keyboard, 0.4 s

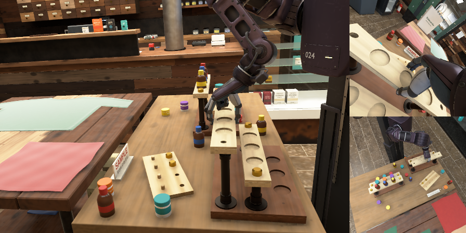R 115 287 735, 1 100 1, -98 0 17, 52, tips 13 7 104, 20 72 105, 6 72 105, -8 35 47, -18 36 43. Base. Camera 477, -2 34 94, 100 7 0

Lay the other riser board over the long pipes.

> d2 f6 w1 x14
